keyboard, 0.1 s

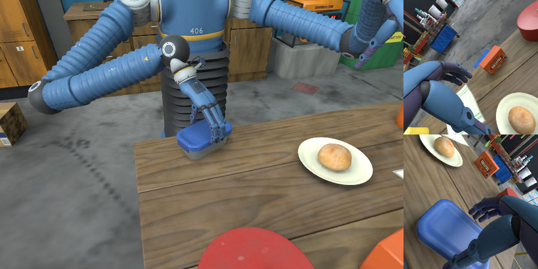R 11 431 596, 4 100 -3, 66 -5 -75, 107, tips 16 -17 143, 23 105 142, 6 105 142, -11 105 138. L 395 221 500, 0 100 0, -27 0 96, 116, tips 15 27 139, 23 -111 142, 6 -111 142, -10 -112 137. Camera 505, 0 61 79, 100 -1 0

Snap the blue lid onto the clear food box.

R> r16 w3 z9
